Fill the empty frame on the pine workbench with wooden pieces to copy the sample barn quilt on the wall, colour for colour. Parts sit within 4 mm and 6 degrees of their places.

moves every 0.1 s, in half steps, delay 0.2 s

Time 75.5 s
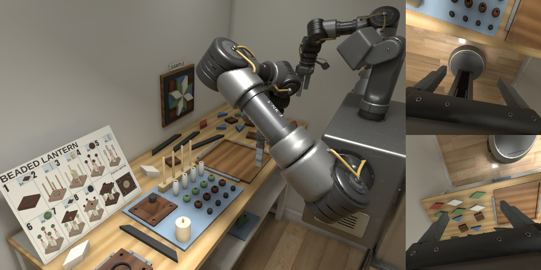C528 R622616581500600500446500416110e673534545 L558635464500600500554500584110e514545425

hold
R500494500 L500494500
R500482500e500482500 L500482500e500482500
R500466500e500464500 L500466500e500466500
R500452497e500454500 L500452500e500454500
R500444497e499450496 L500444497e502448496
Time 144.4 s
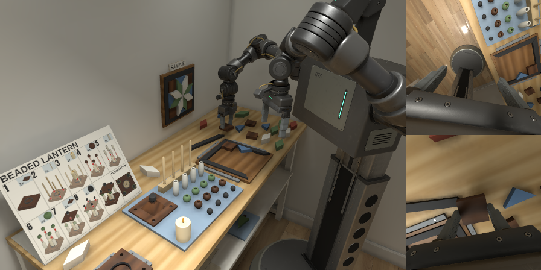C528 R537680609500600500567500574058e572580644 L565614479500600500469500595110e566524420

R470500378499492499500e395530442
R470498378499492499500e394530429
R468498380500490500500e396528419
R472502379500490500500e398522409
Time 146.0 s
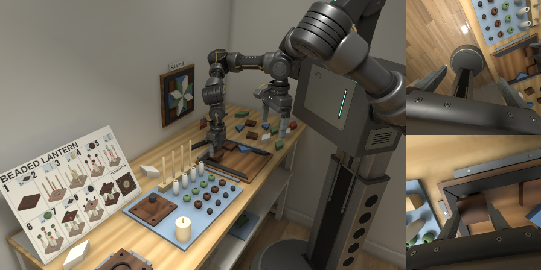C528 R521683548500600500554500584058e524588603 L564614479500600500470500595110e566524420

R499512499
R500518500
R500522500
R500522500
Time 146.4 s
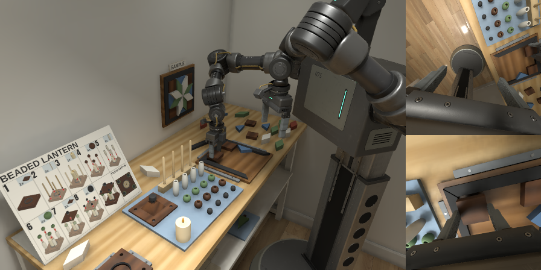C528 R521685548501600500554500584058e524590602 L564614479500600500470500595110e566524420

R500516500
R500510500
R500506500
R497502500
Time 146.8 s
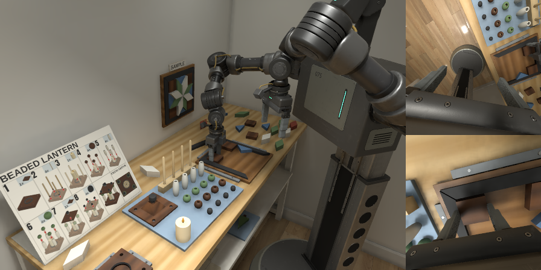C528 R521689548501600500554500584058e524592602 L564614479500600500470500595110e566524420

R496500498
R496500498
hold
hold
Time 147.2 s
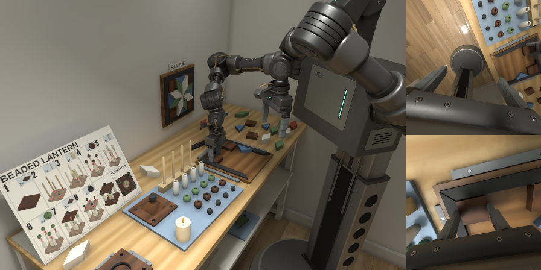C528 R520689548500600500554500584058e524592601 L565614479500600500470500595110e566524420

R499502499499500501510
R499502499499500501509
hold
hold
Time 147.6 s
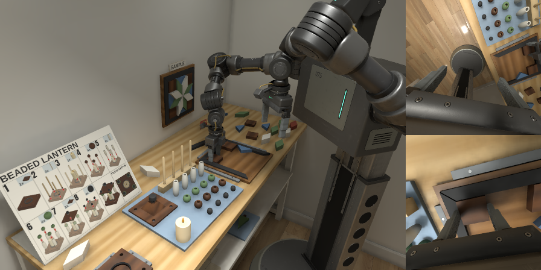C528 R520689548500600499554501584067e524592602 L565614479500600500470500595110e566524420

R501488501
R503470506500498500500
R512460527500486500500
R527466559501468499500
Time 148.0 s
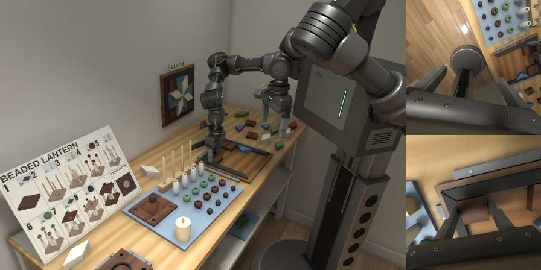C528 R520686548500600499554501584067e524591603 L564614479500600500470500595110e566524420

R539478589501454499500
R548492605500446500500
R551498614500440500500
R552500615500438500500
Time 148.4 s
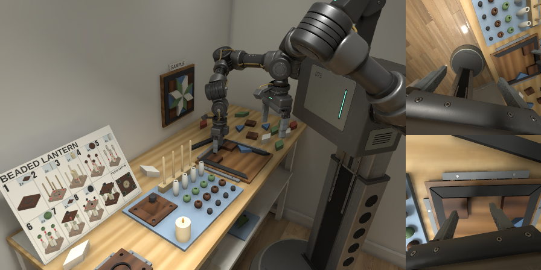C528 R527682564500600500527500596067e535586618 L564614479500600500470500595110e566524420

R552500615500438500500
R552500615500438500500
R552500615500438500500
R551500614500438500500
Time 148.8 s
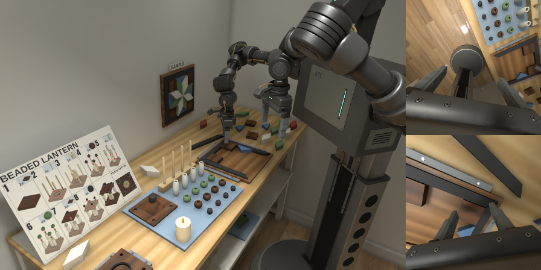C528 R538682588500600500483500599067e558583637 L564614479500600500470500595110e566524420

R551498614500438500500
R551498614500438500500e624478538 Le500500500
R548500611500440500500e618484527
R548500605500442500500e603484517
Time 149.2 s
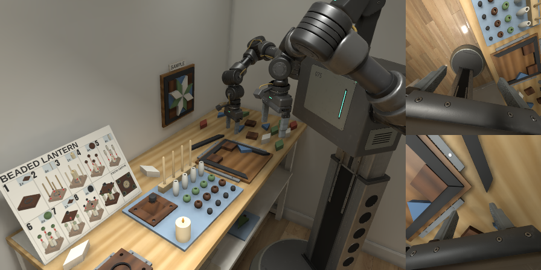C528 R548681612500600500443500582067e584578648 L564614479500600500470500595110e566524420

R542500592500450500500
R532500576501460501500
R523500555501470501500
R516498535500480500500
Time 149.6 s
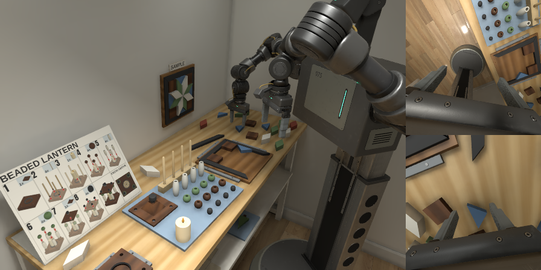C528 R557682631500600500418500557067e601575650 L565614479500600500469500595110e566524420

R508498517500490500500
hold
hold
hold
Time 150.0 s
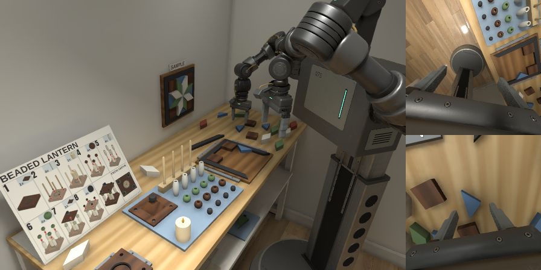C528 R559681636500600500413500549067e605573650 L565614479500600500469500595110e566524420

R500516497500498500488
R500532497
R499540499500498500500
R499534501
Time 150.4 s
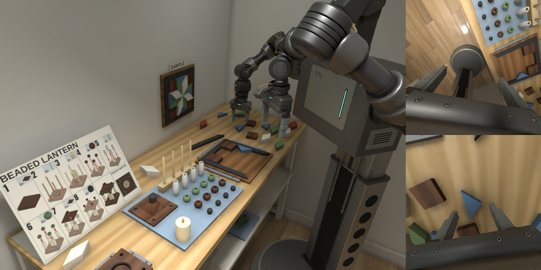C528 R559685636500600500412500548056e603574650 L565614479500600500470500595110e566524420

R500524500
R500514500e496510501
hold
hold
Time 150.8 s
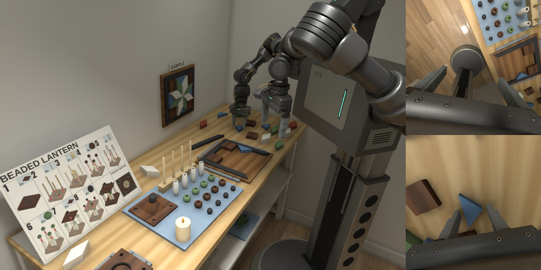C528 R559690636500600500412500548055e599576650 L564614479500600500470500595110e566524420

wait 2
R501500499500500500460
R501500499500500500460
R500500500500500500460
R500500500500500500460
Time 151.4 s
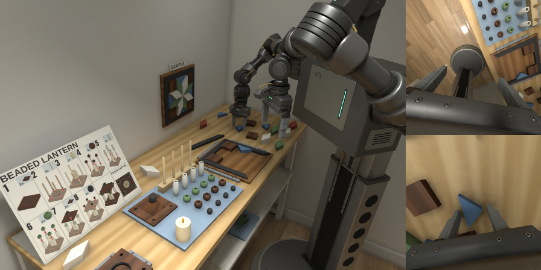C528 R559691636500600500412500548053e599576650 L564614479500600500470500595110e566524420

R500500500500500500490
R500500500500500500490
R500488500500500500490
R501468499
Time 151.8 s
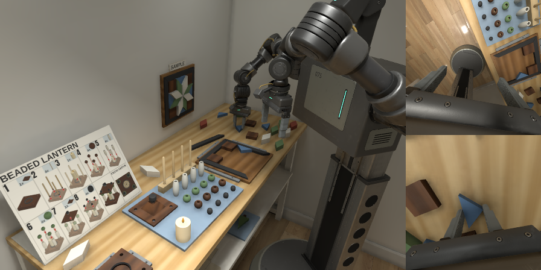C528 R559691636500600500412500548040e599576650 L564614479500600500470500595110e566524420

R498452483500508500500
R491444454500522500500
R482454424501536499500
R474474398501546499500
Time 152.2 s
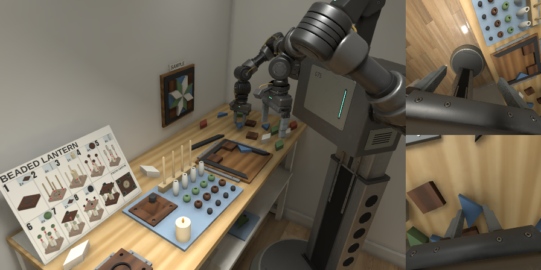C528 R559684634500600500414500551040e603574650 L565614479500600500470500595110e566524420

R469492384499554499500
R468500380499556499500
R472500379500558500500
R474500380500556500500
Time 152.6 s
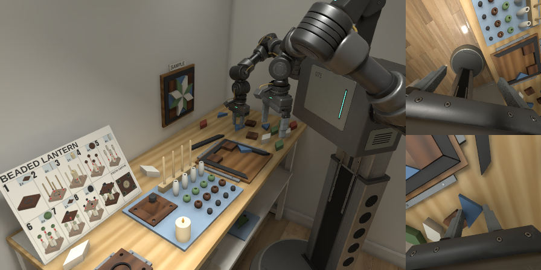C528 R552679609500600500440500580040e587577648 L564614479500600500469500595110e566524420

R471500380500556500500
R471500380500558500500e358528432
R471498380500558500500e358522413
R469498381500558500500
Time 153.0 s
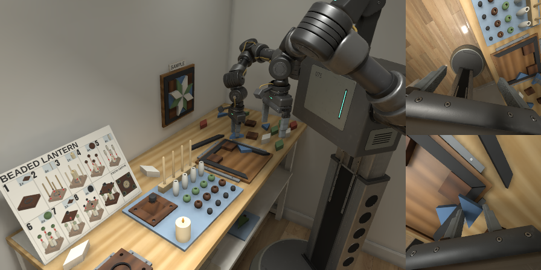C528 R547679585500600500477500597040e559583638 L565614479500600500470500595110e566524420

R472500379499558499500
R472500379500558500500
R474498383500556500500e395494368
R475500390500552500500e413486370
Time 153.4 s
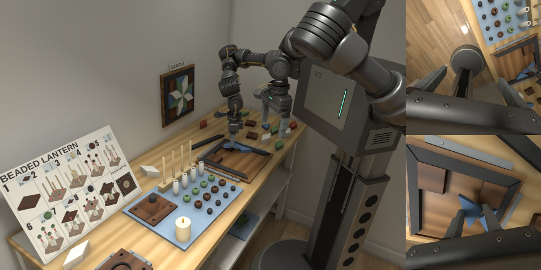C528 R540679560500600500517500599040e533587616 L564614479500600500470500595110e566524420

R476502403500546500500e437492390
R482506421500538500500
R488510449500526500500
R495514474500514500500
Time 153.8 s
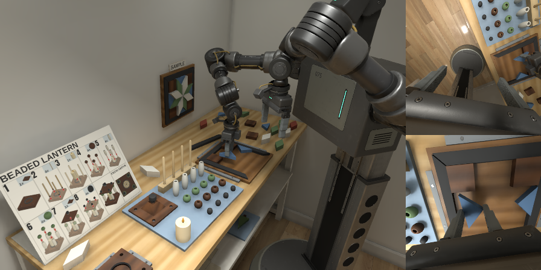C528 R535680540500600500548500588040e518586592 L564614479500600500469500595110e566524420

R499512490
R500506497499502501500
hold
hold
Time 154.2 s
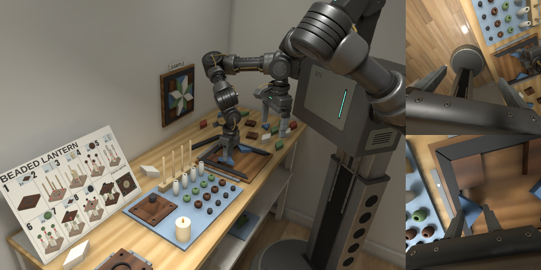C528 R535682536500600500554500584040e517588588 L564614479500600500470500595110e566524420

R499504501
R499512501
R499522501
R500526500
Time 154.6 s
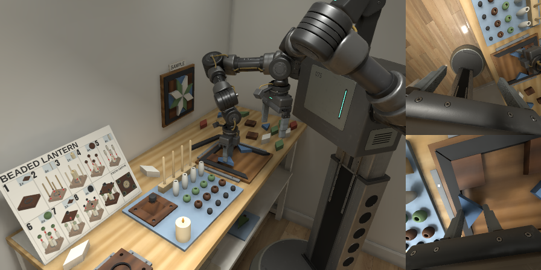C528 R535683536500600500554500584040e517589589 L565614479500600500470500595110e566524420

R500526500
R501522501
R501514501
R500508500
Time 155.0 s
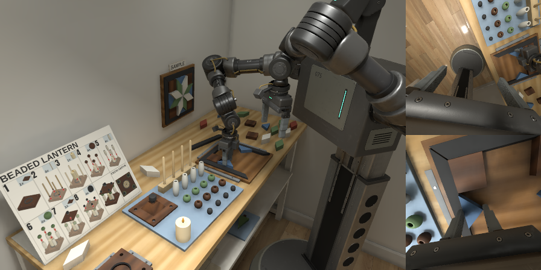C528 R534688536500600500554500584040e518593589 L564614479500600500469500595110e566524420

R497504497
hold
R499500496
hold
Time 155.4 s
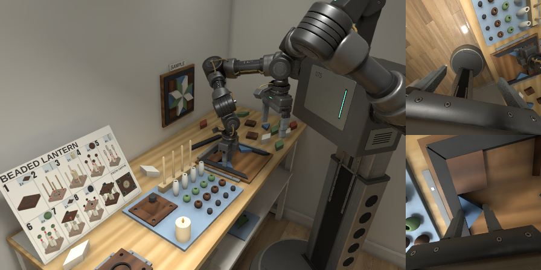C528 R534689536500600500554500584040e518594589 L565614479500600500469500595110e566524420

hold
hold
R499500499500500500515
hold
hold
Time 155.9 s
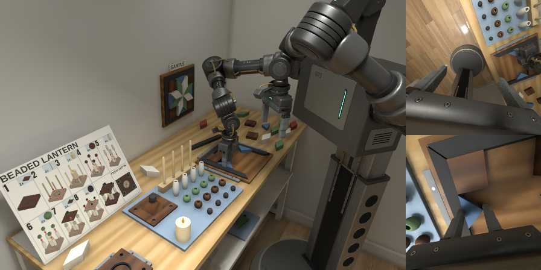C528 R534689536500600500554500584040e518594588 L565614479500600500470500595110e566524420

hold
R501498501
R503482506
R501464516500496500500
